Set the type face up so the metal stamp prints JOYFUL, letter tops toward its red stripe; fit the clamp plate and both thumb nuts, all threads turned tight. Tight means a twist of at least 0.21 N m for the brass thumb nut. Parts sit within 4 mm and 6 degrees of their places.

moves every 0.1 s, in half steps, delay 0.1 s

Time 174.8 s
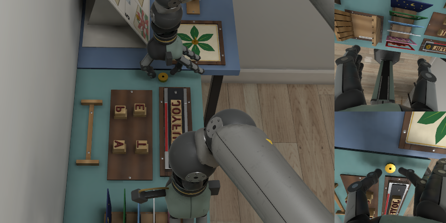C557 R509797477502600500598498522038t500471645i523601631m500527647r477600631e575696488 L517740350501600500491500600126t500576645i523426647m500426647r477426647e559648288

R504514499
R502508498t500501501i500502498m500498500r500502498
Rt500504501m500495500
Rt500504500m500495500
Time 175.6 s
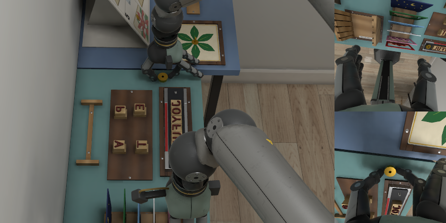C557 R509800477501600500598499522026t500477645i523600631m500521647r477599632e575697488 L517740350501600500491500600126t500576645i523426647m500426647r477426647e559648288

Rt500514495i500495504m500478491r500496503
R502494498i500494505m500481493r500494504
R502468498t500512496i500495504m500483494r500495503
R503442493500494500500t500511496i500496502m500484494r500498502
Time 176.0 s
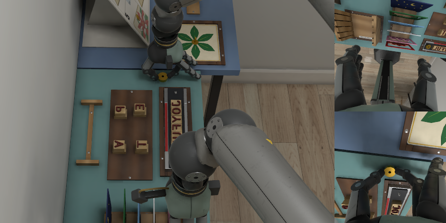C557 R510800477501600500598499522022t500479644i523593637m500518646r477591639e575697488 L517740350501600500491500600126t500576645i523426647m500426647r477426647e559648288

R515436474500472500500t500510497i500497502m500485495
R527446454502446500500i500497502m500486495r500501499
R533470445502426500500t500509497i500495503
R531494445500422498500i500496502m500487495r500498501
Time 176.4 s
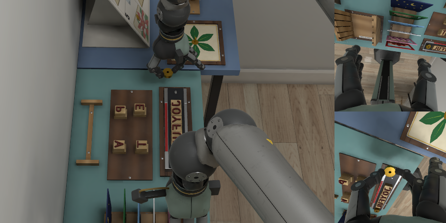C557 R513788470500600501588499548022t500479644i523589640m500518646r477589640e579695490 L517740350501600500491500600126t500576645i523426647m500426647r477426647e559648288

R526516452500438498500t500508498m500488496r500496502
R519528465500460500500i500497502r500496502
R512520482500482500500i500495502r500496502
R507506493i500496502m500489496r500496502
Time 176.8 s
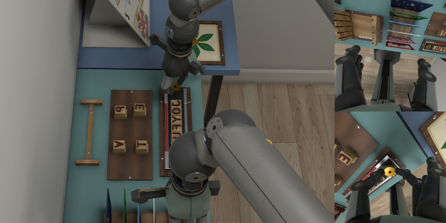C557 R518792461501600501561499579022t500478645i523585642m500518646r477585642e580696490 L517740350501600500491500600126t500576645i523426647m500426647r477426647e559648288

Rt500507498r500496502
Ri500497501m500490497r500496502
Rt500506498m500491497r500497501
R500500500i500497501r500497501
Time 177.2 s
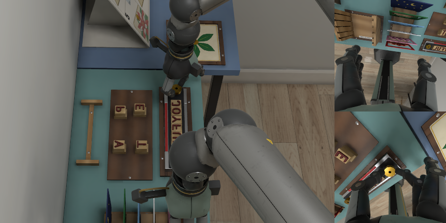C557 R518792461501600501561499579022t500478645i523580644m500518646r477581644e580696490 L517740350501600500491500600126t500576645i523426647m500426647r477426647e559648288

R502502502
R502506500m500492497
R502508500
R502508498
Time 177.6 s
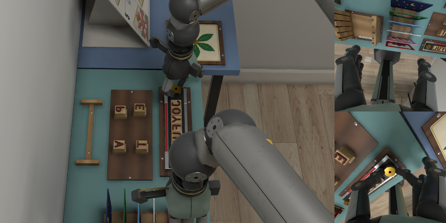C557 R518794462501600501561499579022t500479645i523578645m500518646r477578645e580696490 L517740350501600500491500600126t500576645i523426647m500426647r477426647e559648288

Rt500506498m500490497
R502496498t500507498m500487496
hold
hold
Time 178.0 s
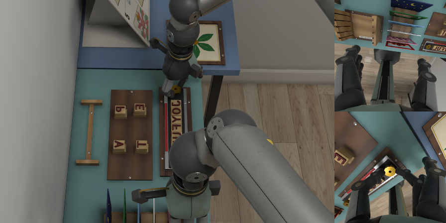C557 R518794462501600501561499579022t500479644i523578645m500518646r477578645e579696490 L517740350501600500491500600126t500576645i523426647m500426647r477426647e559648288

Rt500508498
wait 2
R502498498500546500500t500509497m500486495
R502498498500592502500m500485495
R502498498500606502500
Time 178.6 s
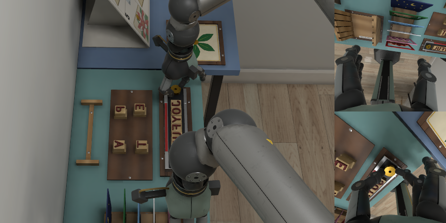C557 R518794462501600501578499563022t500479645i523578645m500518646r477578645e579697490 L517740350501600500491500600126t500576645i523426647m500426647r477426647e559648288

R502498498500610502500
R502498500500610502500e496496497
R502498500500608500500
R502498498500610500500
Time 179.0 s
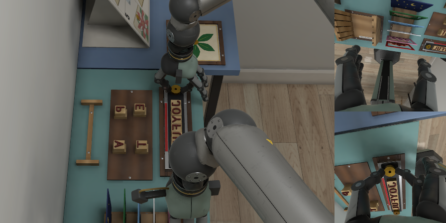C557 R518794462500600501599500484021t500479645i523578645m500518646r477578645e580697490 L517740350501600500491500600126t500576645i523426647m500426647r477426647e559648288

R502498498500604502500t500507498m500490497
R502500500500582502500t500502499m500496499
R502500500498542502500t500499500m500501500
R502500498498480502500
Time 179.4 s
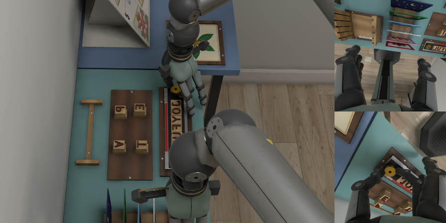C557 R518794461500600501568500427023t500479645i523578645m500519647r477578645e580698490 L517740350501600500491500600126t500576645i523426647m500426647r477426647e559648288

R502500498500420500500t500499500
R502500498502394500500t500499500m500501500e494492497
R502498498502388500500t500497500m500502500
R500496498502388500500t500497500m500502500
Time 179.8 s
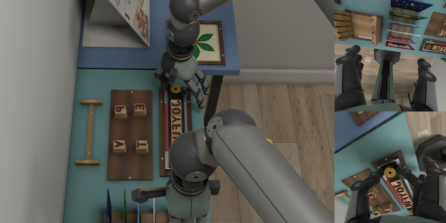C557 R518795462500600500597500476027t500477645i523578645m500521647r477578645e580698491 L517740350501600500491500600126t500576645i523426647m500426647r477426647e559648288

R502496498502390500500
R502498498500392500500t500499500i500512494m500502500r500512494
R502498498500394500500t500502500i500525484m500498500r500525484e498492500
R502498498500418500500t500505500m500496500r500522485
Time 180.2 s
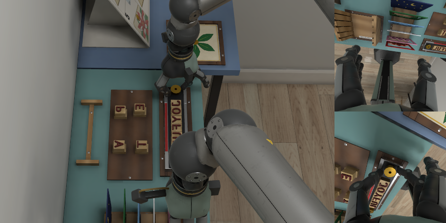C557 R518795462500600500583500556031t500475645i523584642m500523647r477585642e580698491 L517740350501600500491500600126t500576645i523426647m500426647r477426647e559648288

R502496498502460500500
R502498498500524500500t500501500
R502498498500580502500t500505498i500499501m500491497r500499500
R502498498500604500500t500511496i500495504m500482493r500494505
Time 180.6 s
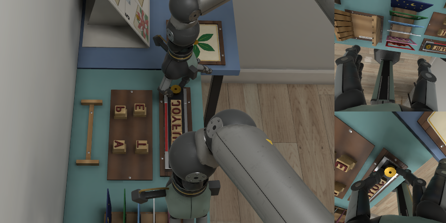C557 R518794462500600500578500562025t500478645i523602629m500520647r477602629e580697490 L517740350501600500491500600126t500576645i523426647m500426647r477426647e558648288

R503498496498610500500t500514495i500494505m500478491r500494505
R501496496498612502500i500494505m500480492r500494505e495498495
R500496498500610502500i500494505r500494505
R500496498500608500500t500512496i500494505m500481493r500493505
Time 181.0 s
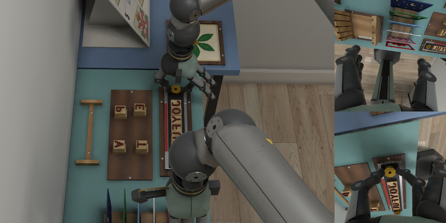C557 R518795462500600500599500484021t500479644i523596635m500518646r477595635e581698491 L517740350501600500491500600126t500576645i523426647m500426647r477426647e559648288

R502496498498604500500t500509497i500496503m500486495r500496503
R502496498498580500500t500503499i500501499m500495498r500501499
R502496498500544500500t500499500i500504497m500501500r500504497
R502496498502478500500r500504497
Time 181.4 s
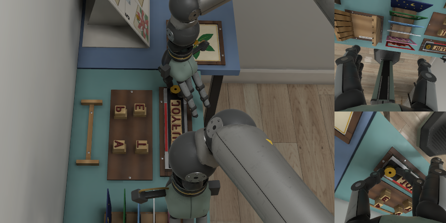C557 R518795462500600500568500426023t500478645i523593637m500519647r477592638e581699491 L517740350501600500491500600126t500576645i523426647m500426647r477426647e559648288

R502496498502418500500t500499500e494494497
R504498499500394500500t500499500m500500499
R502498498500390500500t500497500m500502500
R502498498502390500500m500502500e494494497
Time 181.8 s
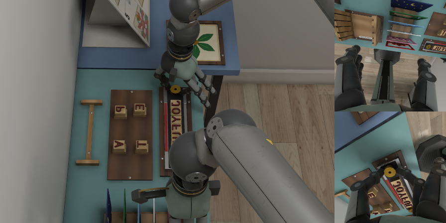C557 R518794462500600500597500476026t500476645i523596635m500520646r477595635e580698491 L517740350501600500491500600126t500576645i523426647m500426647r477426647e559648288

R502498498502388500500
R502498498502390500500i500503498m500502500r500503497
R502498498502398500500t500501500i500507494m500499500r500508494
R502498498500422500500t500504500m500496500
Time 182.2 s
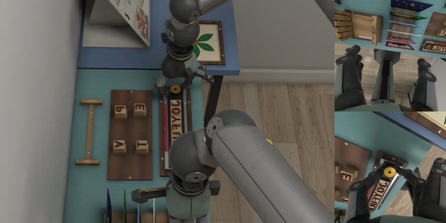C557 R518794462500600500583500555030t500475645i523597634m500522646r477596634e580698490 L517740350501600500491500600126t500576645i523426647m500426647r477426647e558648288

R502498498500456500500
R502498498500524500500t500504500i500502498e498494500
R502496498500582500500t500504499m500494498
R502496498500606500500t500511496i500497502m500482493r500497503
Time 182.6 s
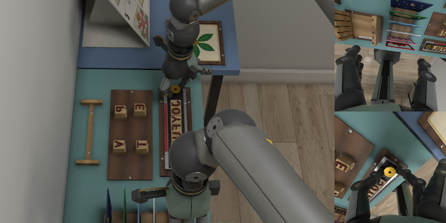C557 R518795462500600500578500562024t500478645i523602629m500519647r477602629e580697490 L517740350501600500491500600126t500576645i523426647m500426647r477426647e559648288

R502498498500610500500t500517493i500494505m500473487r500494505
R502496498500610502500t500516494i500494505m500476489r500492506e500496500
R502496498500608502500i500494505m500478491r500494505
R502496498498608500500t500515495i500494505m500479491r500494505
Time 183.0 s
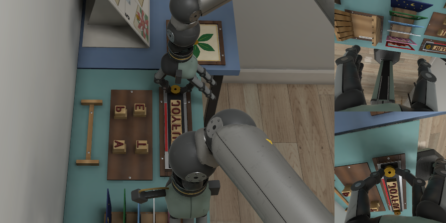C557 R518795462500600500599500484021t500479644i523597634m500517646r477596635e580698491 L517740350501600500491500600126t500576645i523426647m500426647r477426647e559648288

R502496498498606500500t500511496i500496503m500484494
R502496498500580500500t500504499i500501499m500494498r500499500
R502496498500540500500t500499500i500504497m500499500r500503497
R502496498500478500500i500504497m500500499
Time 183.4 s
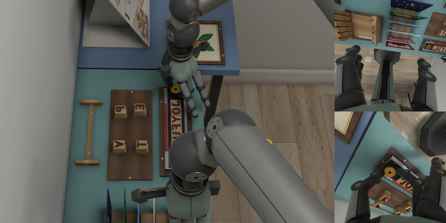C557 R518795461500600500568500427022t500478644i523594637m500518646r477591638e580699491 L517740350501600500491500600126t500576645i523426647m500426647r477426647e559648288

R502496500500420500500t500499500m500500499
R502498498502394500500t500499500e494492497
R502498498502388500500t500498500m500501500
R500498498502388500500t500498500
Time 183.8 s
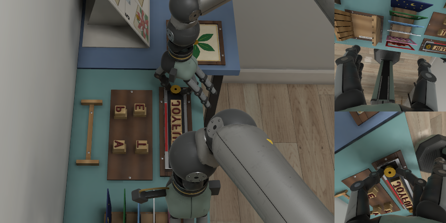C557 R518794462500600500597500476026t500476645i523597634m500520646r477595635e580698491 L517740350501600500491500600126t500576645i523426647m500426647r477426647e559648288

R502498498500390500500
R502498498500392500500t500500499
R502498498502396500500t500501500i500506495m500500501r500507494e494492497
R502498498502420500500t500504501m500501501
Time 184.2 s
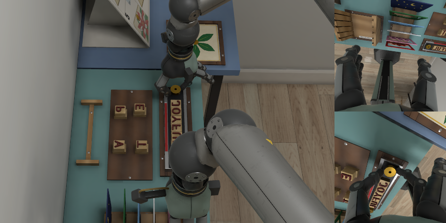C557 R518795462500600500583500555028t500475644i523597634m500521646r477595635e580698490 L517740350501600500491500600126t500576645i523426647m500426647r477426647e559648288

R502496498500450500500
R502498498500476500500t500504500r500503498
Rt500505498i500499500m500490497r500500501
Rt500510496i500497503m500481493r500496503
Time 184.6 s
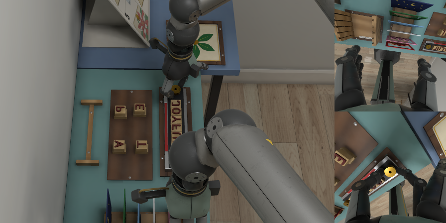C557 R518795462500600500561500580025t500479645i523602630m500521647r477603629e580697490 L517740350501600500491500600126t500576645i523426647m500426647r477426647e559648288

Rt500511496i500494505m500480493r500494505
R502496498500508500500i500494505m500483493r500494505
R502496498500548502500i500494505m500483494r500494505
R502496498500588502500i500494505m500484494r500494505
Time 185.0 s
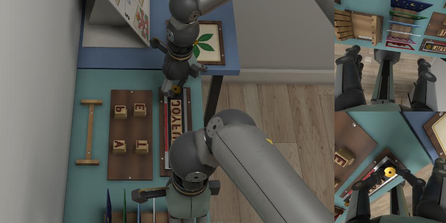C557 R518795462500600500566500575021t500480645i523596635m500518646r477597634e580697490 L517740350501600500491500600126t500576645i523426647m500426647r477426647e559648288

R502496498498606500500i500493505r500493505
R502496498498610500500t500509497i500495503m500485495r500493504e494498497
R502496498500610500500i500497502r500495503
R502496498500610500500i500496502m500486495r500495503
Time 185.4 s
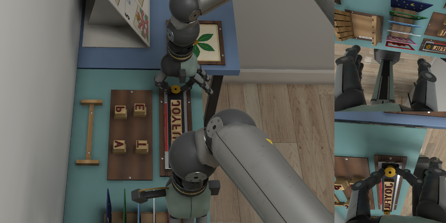C557 R518795462500600500600500505021t500479645i523589640m500518646r477588640e580698491 L517740350501600500491500600126t500576645i523426647m500426647r477426647e559648288

R502496498500612500500t500508497i500495503r500494504
R502496498500606502500t500506498i500498501m500490497r500496502
R502496498500580502500t500502499i500502499m500497499r500501499
R502496498498540500500t500499500i500503498m500501500r500504497e496494497
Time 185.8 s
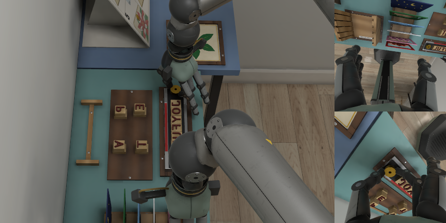C557 R518795462500600500574500433022t500479645i523586642m500518646r477583643e581699491 L517740350501600500491500600126t500576645i523426647m500426647r477426647e558647288

R502496498500478500500
R502496498502420500500t500499500
R502498498502394500500t500499500m500501500
R502498498500392500500t500497500i500501500m500502500
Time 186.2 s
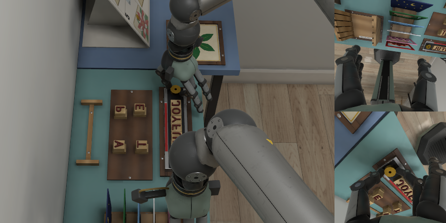C557 R518794462500600500590500457026t500477645i523588640m500520647r477587640e581698491 L517740350501600500491500600126t500576645i523426647m500426647r477426647e559648288

R502498498500392500500e493492495
R502498498502388500500i500502499m500502500r500502499
R502496498502388500500i500506496r500508495
R502498498502396500500t500502500i500513490m500498500r500515489
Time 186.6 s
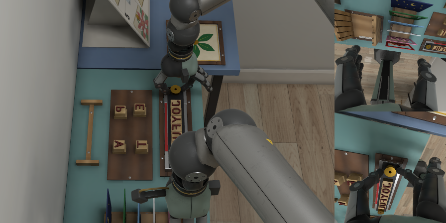C557 R518794462500600500593500537030t500475645i523590639m500522647r477588640e580697490 L517740350501600500491500600126t500576645i523426647m500426647r477426647e559648288

R502498498502420500500t500505500m500496500
R502498498500458500500m500496500
R502496498500522500500t500503499m500495498
R502498498500582500500t500508497i500500499m500486495r500497503e496498499
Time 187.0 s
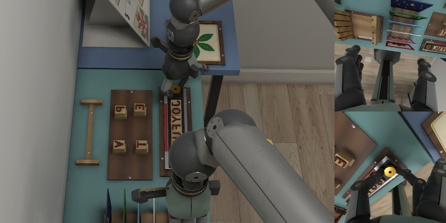C557 R518794462500600500567500574024t500478645i523600631m500520647r477602630e580697490 L517740350501600500491500600126t500576645i523426647m500426647r477426647e559648288

R502498498500606502500t500513495i500496503m500479491r500494505
R502498498498608502500i500493505m500480492
R502496498498610500500i500495504r500494505
R502496498498612500500i500497502r500494505e496496497
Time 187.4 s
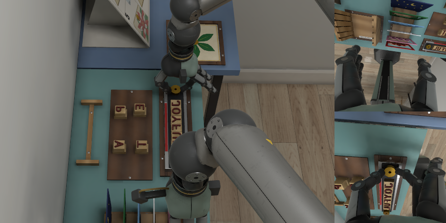C557 R518795462500600500600500505021t500479644i523592638m500517646r477597634e581698491 L517740350501600500491500600126t500576645i523426647m500426647r477426647e558648288

R500498498500608500500i500499501r500493505
R502496498500604500500t500509497m500486495r500496503
R502496498500578500500t500503499m500495499r500502499
R502496500500540500500t500499500i500501500m500501500r500505496
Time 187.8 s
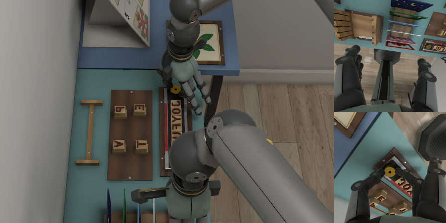C557 R518795462500600500574500432021t500479644i523590639m500518646r477591639e580698491 L517740350501600500491500600126t500576645i523426647m500426647r477426647e559648288

R502496498500478500500
R502498498500420500500t500499500
R502498498502396500500t500499500m500500499
R502498498502392500500t500498500m500501500e494494497
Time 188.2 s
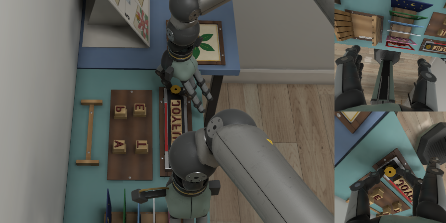C557 R518794462500600500590500456025t500477644i523590640m500520646r477591638e580699491 L517740350501600500491500600126t500576645i523426647m500426647r477426647e559648288

R502498498502388500500t500498500
R502498498500390500500t500498500
R502498498500390500500t500499500i500503498m500501500e498494500
R502498498502394500500t500501500i500513489m500499500r500511491
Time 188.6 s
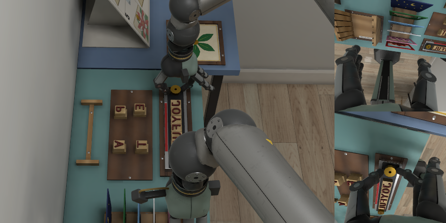C557 R518795462500600500593500537028t500475645i523590640m500521646r477591638e580698491 L517740350501600500491500600126t500576645i523426647m500426647r477426647e559648288

R502496498502420500500t500504500m500497500
R502498498500458500500
R502498498500522500500t500504500
R502498498500580500500t500504498i500504496m500492497r500503497
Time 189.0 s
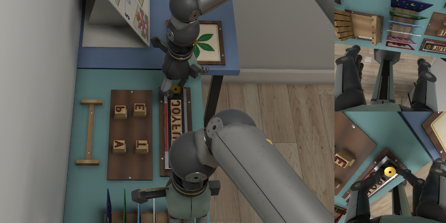C557 R518794462500600500567500574024t500478645i523597634m500520647r477599632e580697490 L517740350501600500491500600126t500576645i523426647m500426647r477426647e558648288

R502498498500606502500t500511496i500501499m500480492r500499501e500500500
R502498498500610502500t500516494i500498502m500473488r500496503
R502496498498612500500i500496503m500476489r500494505
R500496498498612500500t500517494i500495503m500476490r500494505
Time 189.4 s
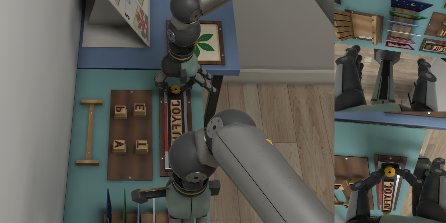C557 R518795462500600500600500506021t500479644i523595636m500517646r477597634e581698491 L517740350501600500491500600126t500576645i523426647m500426647r477426647e558648288

R500496498500612500500t500516494i500495503m500477490r500493505
R502496498500608500500t500511496m500483493r500497502e498496500
R502496498498580502500t500503499i500502499m500494498r500502499
R502496498500540500500t500499500m500499500r500504497
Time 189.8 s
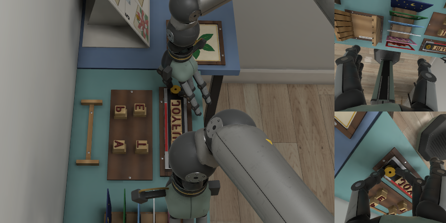C557 R518795462500600500574500432021t500479644i523590639m500518646r477590639e580698491 L517740350501600500491500600126t500576645i523426647m500426647r477426647e559648288

R502496500500478500500t500499500i500503498m500500499
R502496498502420500500t500499500
R502498498502394500500t500499500m500500499r500503498
R502498498502390500500t500498500m500501500e494492497
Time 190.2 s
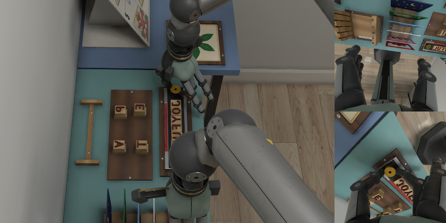C557 R518794462500600500590500456025t500477645i523593637m500520646r477591638e581698491 L517740350501600500491500600126t500576645i523426647m500426647r477426647e559648288

R502498498500390500500t500498500
R502498498500388500500
R502498498502390500500t500500499
R502496498502394500500t500501500i500509493m500500501r500508493
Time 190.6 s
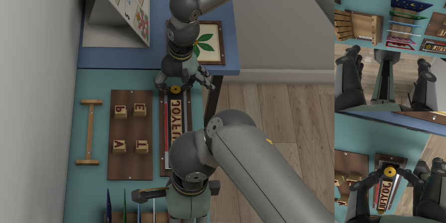C557 R518795462500600499593500536028t500475645i523594636m500520646r477595636e580698491 L517740350501600500491500600126t500576645i523426647m500426647r477426647e558648288

R502496498502418500500t500504501m500501501
R502498498500450500500e494494497
R502498498500476500500t500504500m500501500
Rt500504498i500501499m500490497r500503498
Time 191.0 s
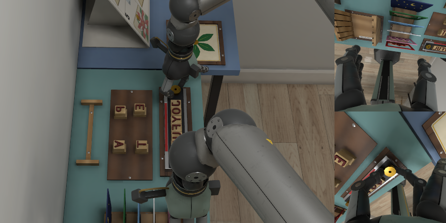C557 R518794462500600500562500579026t500478645i523601631m500521647r477599632e580697490 L517740350501600500491500600126t500576645i523426647m500426647r477426647e558647288

Rt500510496i500498502m500481493r500499500
Rt500514495i500494505m500477491r500495504
R502498498500508500500t500513495i500492506m500480492r500494505
R503498496500546502500t500514495i500492506m500480492r500494505
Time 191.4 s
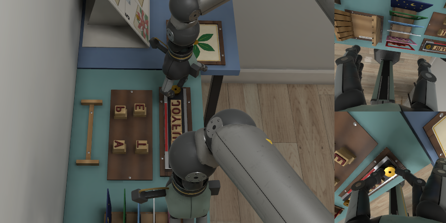C557 R518794462500600500562500579021t500479645i523598634m500517646r477597634e580697490 L517740350501600500491500600126t500576645i523426647m500426647r477426647e558647288

R503496496500588502500t500513495i500493505m500481493r500493505
R502496498498608500500t500512496i500493504m500482494r500494504
R502498498498612500500t500511496i500494504r500495504e493498495
R502496498500610500500i500495503m500484494r500494503
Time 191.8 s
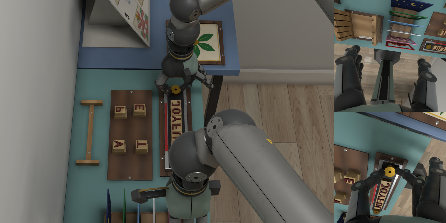C557 R518795462500600500597500526021t500479644i523588640m500517646r477590639e581698491 L517740350501600500491500600126t500576645i523426647m500426647r477426647e558647288

R502496498500612500500t500510496i500495503m500485494
R502498498498608500500t500509497i500497502m500486495r500497502
R502498498498604502500t500507498i500499501m500490497r500498501
R502498498500580502500t500502499i500501499m500496499r500500501
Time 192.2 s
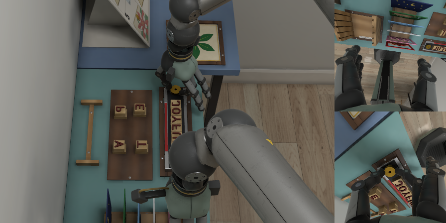C557 R518794462500600500584500446021t500479644i523584643m500518646r477585642e580698491 L517740350501600500491500600126t500576645i523426647m500426647r477426647e559648288

R502498500500542500500t500499500i500502499m500500499r500501499
R502498500500478500500m500501500e493492495
R502498498502420500500t500499500i500501499
R500498498502394500500t500499500m500501500r500498501
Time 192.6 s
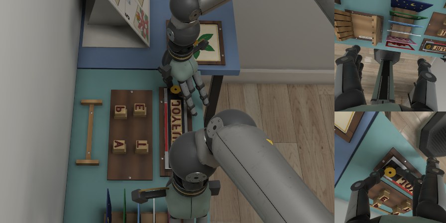C557 R518794462500600500579500439024t500478645i523586642m500520646r477583644e581698491 L517740350501600500491500600126t500576645i523426647m500426647r477426647e559648288

R502498498502388500500t500497500m500502500r500504497
R502498498502390500500
R502498498502388500500i500502499e494492497
R502498498502392500500i500509494m500502500r500512492
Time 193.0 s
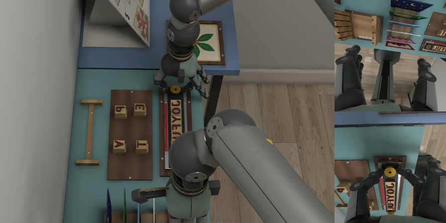C557 R518795462500600500598500517029t500475645i523585642m500522647r477580645e581698491 L517740350501600500491500600126t500576645i523426647m500426647r477426647e559648288

R502496498502396500500t500501500i500517488m500498500r500522484
R502498498500422500500t500504500m500496500
R502498498500456500500
R502498498500524500500t500504500
